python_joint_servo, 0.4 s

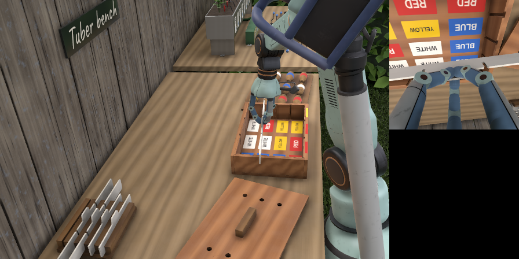R joints 45 -3 118 17 60 -122, 266 -220 145, 6 10 -99, 36 92 11, 0, tips 0 -6 146, 6 2 145, -9 6 146. Torso joints 156. Base. Camera -81 975 846, 39 -77 -50, -91 -40 -9
arm.servo_j([0.791, -0.061, 2.066, 0.290, 1.046, -2.130])
arm.gripper.move(0.000)
arm.move_thumb(0.000, -0.006, 0.146)
arm.move_index(0.006, 0.002, 0.145)
arm.move_middle(-0.009, 0.006, 0.146)
torso.move(0.156)
base.move(0.000, 0.000, 0.000)

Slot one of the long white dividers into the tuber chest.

arm.servo_j([1.032, 0.026, 2.010, 0.278, 1.083, -2.362])
arm.gripper.move(0.024)
arm.move_thumb(0.000, 0.015, 0.132)
arm.move_index(-0.020, -0.012, 0.124)
arm.move_middle(0.019, -0.011, 0.124)
